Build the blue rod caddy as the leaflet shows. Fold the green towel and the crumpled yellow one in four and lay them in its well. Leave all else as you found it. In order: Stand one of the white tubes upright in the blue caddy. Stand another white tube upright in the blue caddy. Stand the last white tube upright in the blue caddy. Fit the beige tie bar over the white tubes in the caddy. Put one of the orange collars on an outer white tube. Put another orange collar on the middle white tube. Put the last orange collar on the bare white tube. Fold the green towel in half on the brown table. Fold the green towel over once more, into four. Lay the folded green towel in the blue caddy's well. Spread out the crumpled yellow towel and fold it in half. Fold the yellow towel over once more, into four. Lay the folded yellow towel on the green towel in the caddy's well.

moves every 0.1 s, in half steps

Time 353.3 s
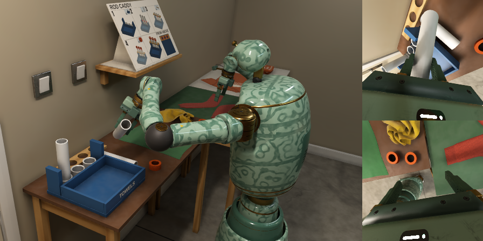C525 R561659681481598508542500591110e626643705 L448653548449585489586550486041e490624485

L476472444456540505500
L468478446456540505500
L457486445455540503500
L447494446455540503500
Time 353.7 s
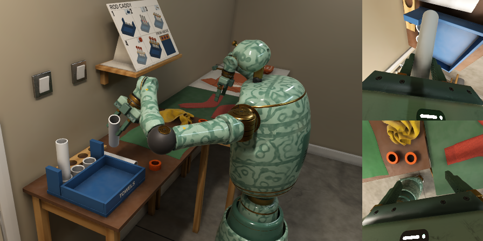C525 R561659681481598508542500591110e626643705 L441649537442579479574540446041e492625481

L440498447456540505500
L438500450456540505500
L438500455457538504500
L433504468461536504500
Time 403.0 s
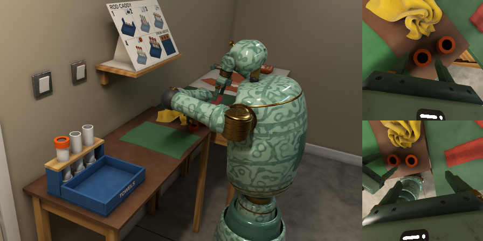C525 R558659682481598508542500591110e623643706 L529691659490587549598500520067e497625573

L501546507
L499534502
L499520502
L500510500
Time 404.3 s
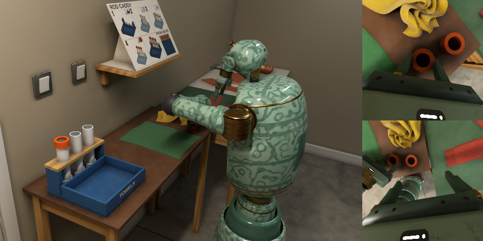C525 R558659682481598508542500591110e623643706 L529699660490587549598500520051e498631574

L499492497
L498478495500498500500
L494458483500496500500
L488440464498492499500
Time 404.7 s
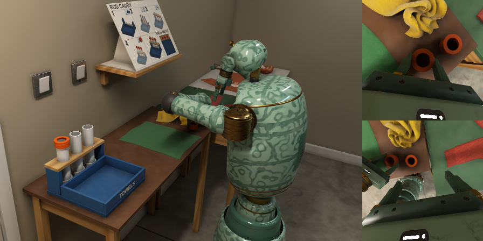C525 R558659682481598508542500591110e623643706 L528695659489586549598500521051e497628572

L479434443497486496500
L471434427497482496500e467434448
L468434421497480496500e469430440
L467436418496480498500
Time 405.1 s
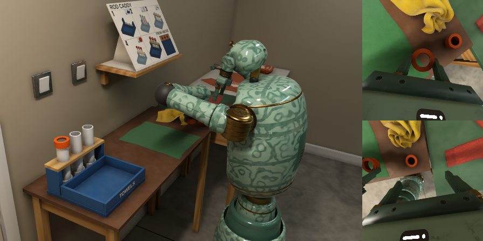C525 R558659682481598508542500591110e623644706 L522680644486587547594498533051e490614561

L466436417495480497500
L467434415496480495500
L468436416497480496500
L467436415496480498500
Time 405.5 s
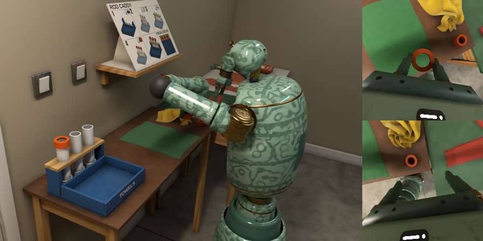C525 R558659682481598508542500591110e623644706 L515667626481588543589497546051e486601545

L467436415495480497500
L467434415496480495500
L464438416497480496500
L459444416496480498500
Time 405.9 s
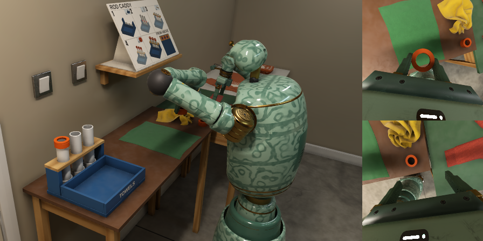C525 R558659682481598508542500591110e623644706 L508653608477590538581496559051e487591524

L452448417496480500500
L446454416496480500500
L443458416497482501500
L442458415497482501500
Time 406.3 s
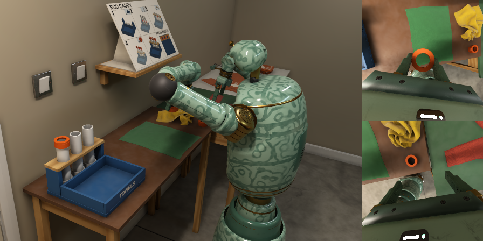C525 R558659682481598508542500591110e623644706 L496643591473590533572497570051e490589503

L440458414497480501500
L440458414497480501500
L439458416497482501500
L440458414497482501500
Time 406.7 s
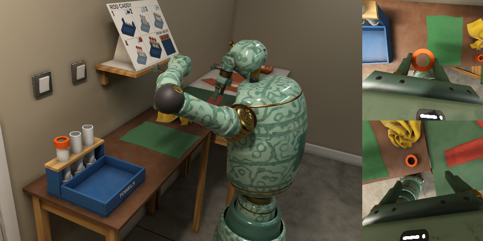C525 R558659682481598508542500591110e623644706 L484634572468591528562498579051e497592485

L440460414497480501500
L440460414497480501500
L438462418497482501500
L434466420497482501500
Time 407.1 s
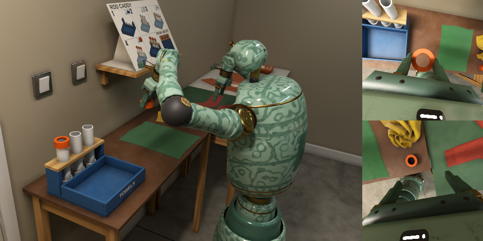C525 R558659682481598508542500591110e623644706 L471625554465591522551499586051e502597474

L428480428498480504500
L419500444500478504500
L408518456500478504500
L401530464500478504500
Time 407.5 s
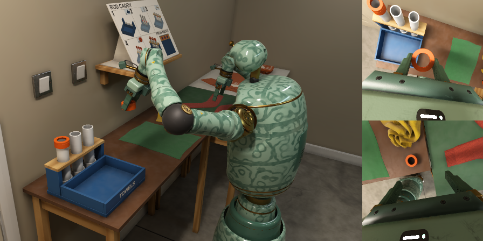C525 R558659682481598508542500591110e623644706 L454625542460590516537500593051e503601471

L399536467502478505500
L399536467501478507500
L397536466501478507500
L398536469501478507500
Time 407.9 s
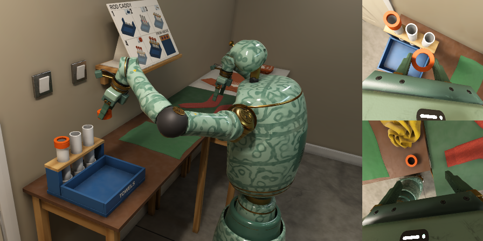C525 R558659682481598509542500591110e623643706 L432632535455589510522500598051e499605474

L403536469501478507500
L405534469501478507500e476504530
L421528473502482505500
L444518481500488504500
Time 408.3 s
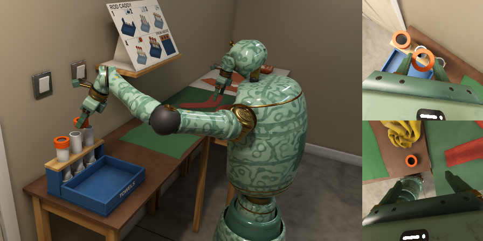C525 R558659682481598509542500591110e623643706 L412640529451587504507500600051e493606480

L467512489500492504500
hold
L498500499500500500500
hold
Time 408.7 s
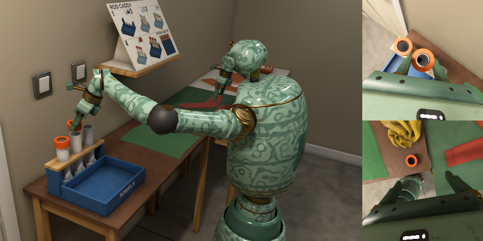C525 R558659682481598508542500591110e623643706 L408641528450586502504500600051e492606482

hold
hold
L500504500
L499508502499500502500
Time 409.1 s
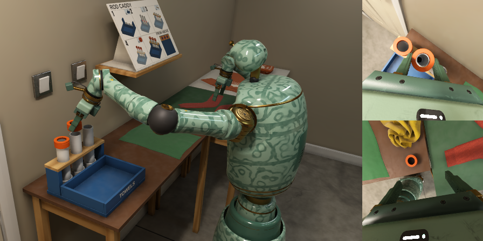C525 R558659682481598508542500591110e623643706 L408642528450587502504500600051e492607482

L500514504
L500520504499500502500
L500524504
L501524503
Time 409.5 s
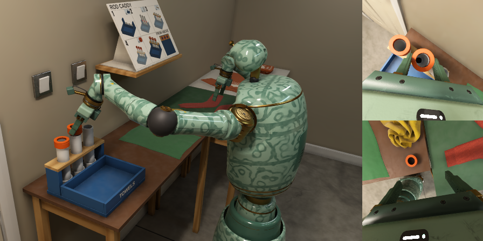C525 R558659682481598508542500591110e623643706 L408647529449586501504501600051e492608482

L500524500
L501524498
L503528499500500500500
L500534500
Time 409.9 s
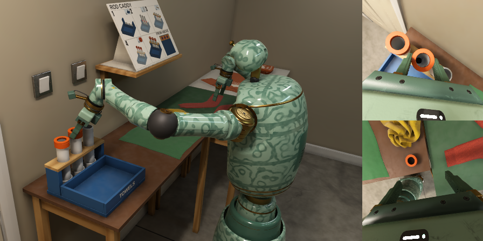C525 R559659682481598508542500591110e623643706 L408651529448585501504501600051e492610481

L498530499
L499522497
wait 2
L498518499
hold
L498516499
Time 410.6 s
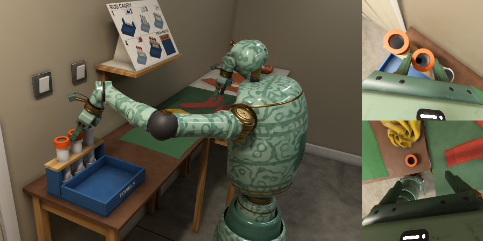C525 R559659682481598508542500591110e623643706 L408652529448585502504500600051e492611481

L498508499
L499502497499500497513
L501500498
L501500498
hold
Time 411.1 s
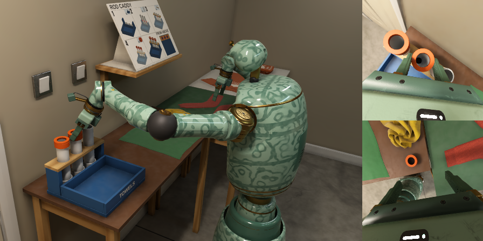C525 R558659682481598508542500591110e623643706 L408652529448586502504500600051e492611481

hold
hold
hold
hold
hold
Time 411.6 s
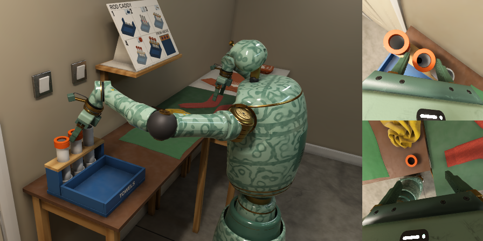C525 R558659682481598509542500591110e623643706 L408652529449586501504501600064e492611481

hold
L504484500
L510468499
L527456497500502500500
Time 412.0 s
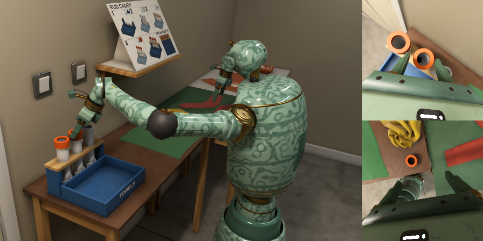C525 R558659682481598508542500591110e623643706 L409648529449586501504501600064e492610481

L545452497500504500500
R504500502 L561470513500510500500e522488473
R504500505 L569494536500518500500e522494473
R503498506 L572514560500526500500
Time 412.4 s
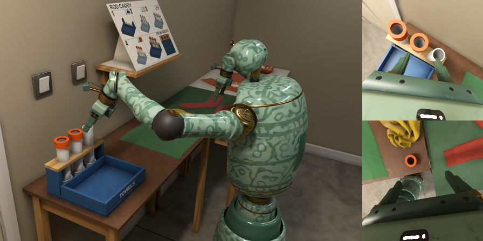C525 R559659683481598508542500591110e624643706 L423643534448585507514501599064e497608475

R502500508 L571524578501530498500
R502500508 L571526587499530497500
R505498507 L571526587498530499500
R505498507 L572526585500532500500
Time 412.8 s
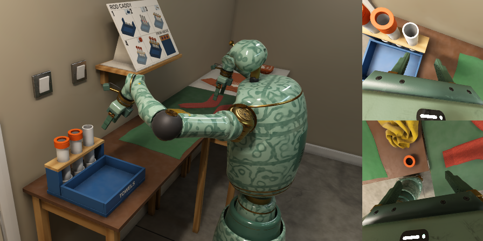C525 R559659685481598508542500591110e626643706 L438649552451586517536502593064e495608476

R505500507 L572526585501532498503
R505500507 L572524585501532498500e483494527
R505500507 L572524585501532498500e481490535
R505498507 L572526585501532498500e477494542
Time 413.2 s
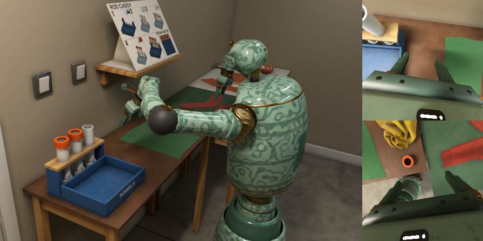C525 R560659686481598508542500591110e628643705 L453654570457586528557501582067e492607482

R503500506 L570526584500532500500e476494548
R503500506 L572524585500532500500
R504500509 L572524585501532498500
R505498507 L573524583501532498500
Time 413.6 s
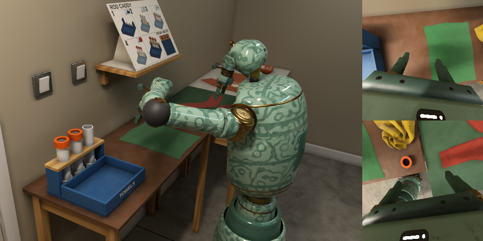C525 R561659688482598508542500591110e629643705 L468660589466586537574501567067e486606494

R503498506 L573524583500532500500
R505500507 L573524583500530500500
R505500507 L571524582500530500500
R505500507 L571524582501532498500
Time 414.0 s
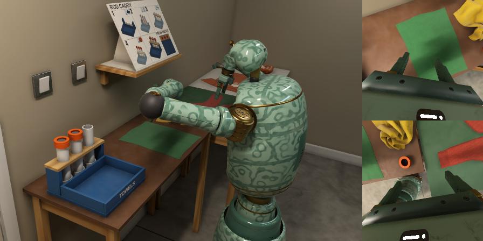C525 R562659690481598509542500591110e631644704 L484665607475587544588501548067e481607511

R503498506 L572522581501532498500
R503500506e510494499 L572522581500530500500
R505500507e513492498 L571524582502530501500
R505500507 L573524583503530499500
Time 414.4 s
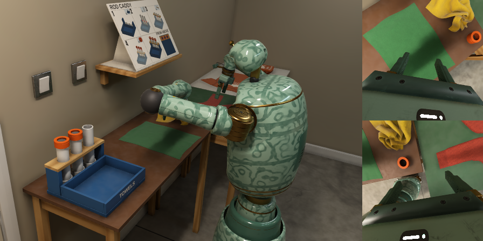C525 R563660691482598508542500591110e633643704 L500671625486587548596501526067e480611530

R503498506 L572524581500532500500
R503498506 L572524581500532500500
R505500507 L572524581500530500500
R505500507 L572522581502530501500
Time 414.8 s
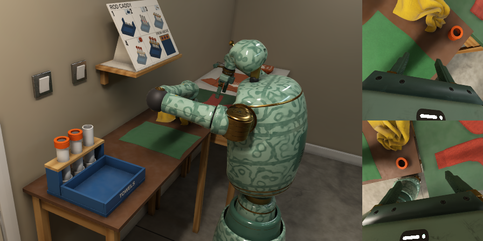C525 R563659693482598509542500591110e634643703 L516676643498587549600501503067e484617549

R505500507 L570522580503532499500
R503498506 L570524580501532498500
R503498506 L569524579500530500500
R505498507 L569522579502528501500
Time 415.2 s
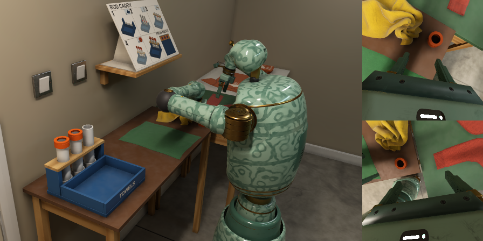C525 R564659695482598509542500591110e635643703 L531681660510587549598500480067e492624567

R506500506 L563520571502526501500
R503500504 L546516553500520500500
L527510533500514500500
R500498500 L512504516
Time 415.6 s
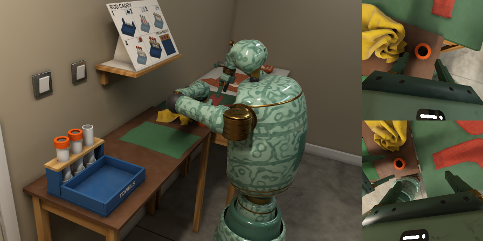C525 R565659696482598509542500591110e635644703 L541685670517587547594500466067e502630578

hold
hold
hold
L502508508
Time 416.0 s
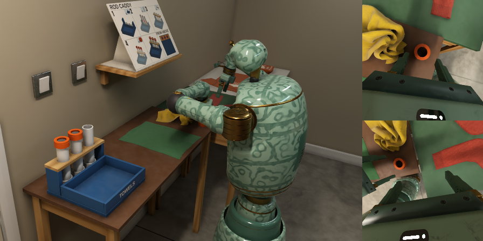C525 R565659696482598509542500591110e635644703 L541685671517587547594500467067e503630578

L508518518
L513530526
L514542528
L509546521e525524516
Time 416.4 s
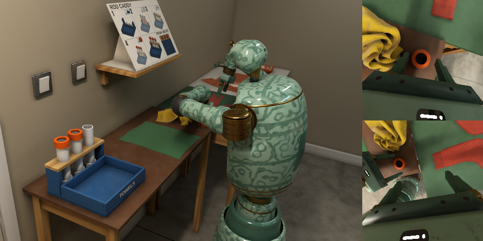C525 R565659696482598509542500591110e635644703 L543693676517587547594500466067e508635583

L505544512
L503534504
L502520501
L500510500
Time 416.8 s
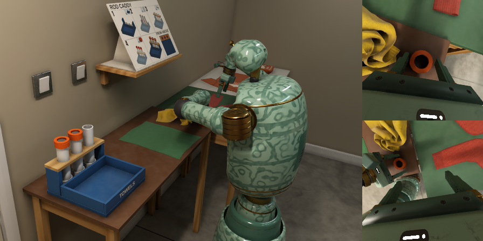C525 R565659696482598509542500591110e635644703 L544699678517587547594500466067e511639584

hold
hold
hold
L500498500500500500460
L500498500500500500460
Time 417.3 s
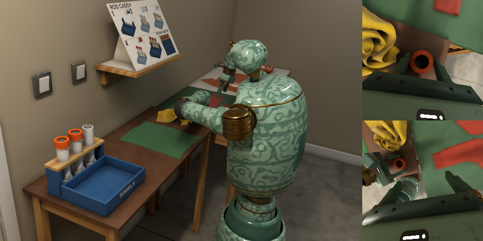C525 R565659696482598509542500591110e635644703 L544699678517587547594500467052e511639584

L501498498500500500460
L501498498500500500490
L500500500500500500490
L500500500500500500490
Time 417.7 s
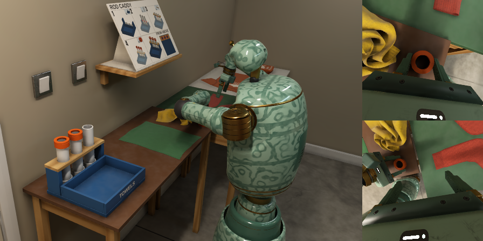C525 R565659696482598509542500591110e635644703 L544699678517587547594500467052e511639584

L499492497
L498478495
L489460483500494500500
L475446466500488500500
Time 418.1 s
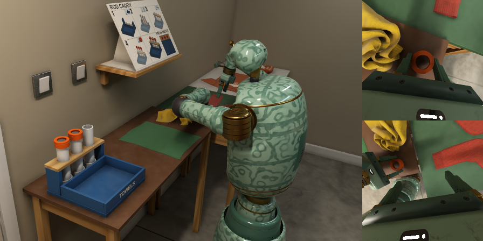C525 R565659696482598508542500591110e635644703 L542693675515587548595500470052e508636583

L463440448500482500500
L451442432501476498500
L444444424500474500500e440438435
L443446421498472499500e448436433
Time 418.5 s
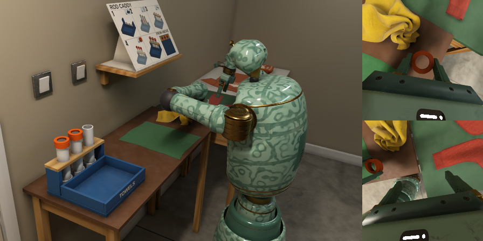C525 R565659696481598508542500591110e635644703 L531681660506586550599500487052e496624571

L445446422498472499500
L443446421500472500500
L441446420500472500500
L441446420498472499500
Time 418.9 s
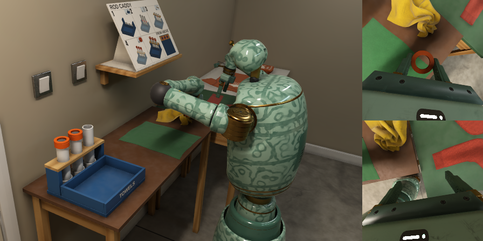C525 R565659696481598508542500591110e635644703 L518669643496586551600500508052e487612555

L441446420498472499500
L440448422498474499500
L438450422498476499500
L433452422497476501500
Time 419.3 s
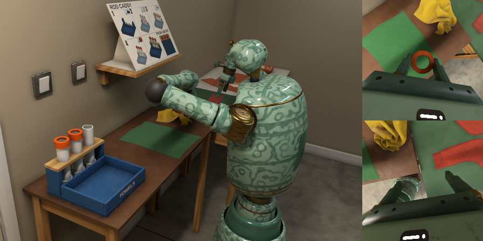C525 R565659696481598508542500591110e635644703 L505658627487586549596499527052e483603536

L430454423499478502500
L430456425500478500500
L429456427498480499500
L429456427498480499500
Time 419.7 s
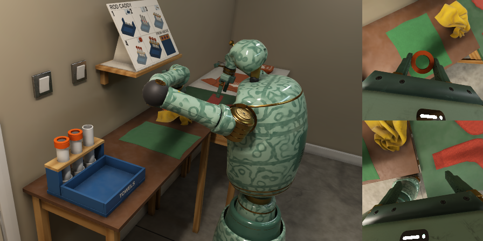C525 R565659696481598508542500591110e635644703 L490649611480587546591500541052e484598517

L428456424500478500500
L429456422499478502500
L428454424499480502500
L430454425498480499500
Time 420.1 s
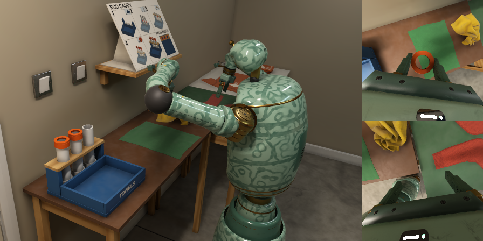C525 R565659696481598508542500591110e635644703 L475639594473586542584500555052e487597500

L430456425498478499500
L430456425500478500500
L430456425500478500500
L430458425499480502500
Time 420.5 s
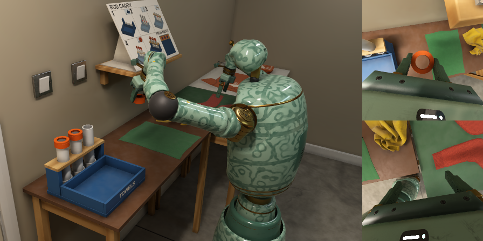C525 R565659696482598509542500591110e635644703 L459630578467587537574499567052e491598489

L426470427499476502500
L422486430500472500500
L419506435500466500500
L417526439499462502500e502508492
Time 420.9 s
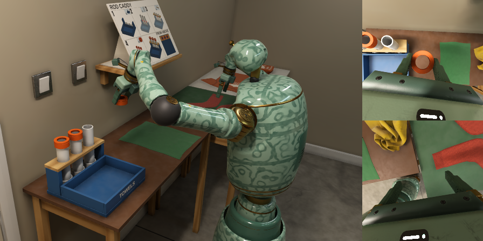C525 R565659696482598509542500591110e635644703 L442629563459587529557499582052e493600484

L413536438499460502500
L412540440500458500500
L415540442500460500500
L419538444499462502500
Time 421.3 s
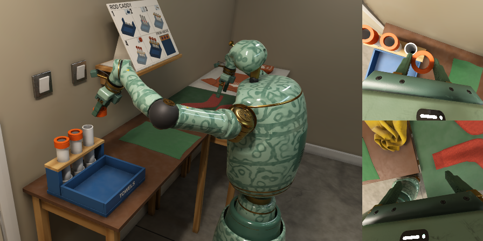C525 R565659696482598509542500591110e635644703 L424637550453587516530499595052e492603484

L432532454499466502500
L454522468499476502500
L476512482499486502500
R503500499 L490504492
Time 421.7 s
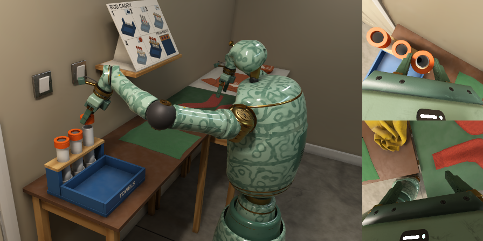C525 R565659696482598509542500591110e635644703 L415642544451587508515500599052e490605486

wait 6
L502498501
hold
hold
hold
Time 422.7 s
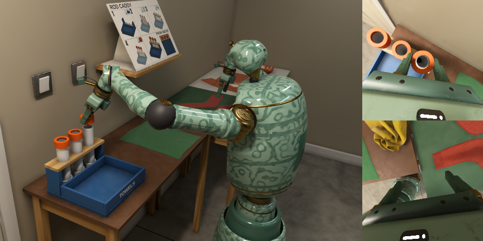C525 R565659696482598509542500591110e635644703 L415641544451587507515500599052e490605487

L502504501
L503510504
L502516505
L500520504
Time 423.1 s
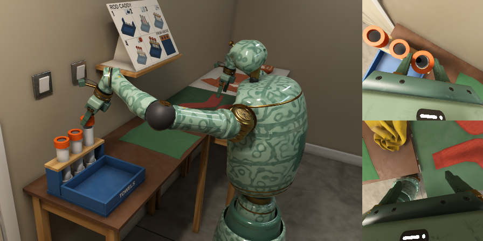C525 R565659696482598509542500591110e635644703 L415644545451587507515500599052e490605487

L500522504
L501524503
L500524500
L501524498
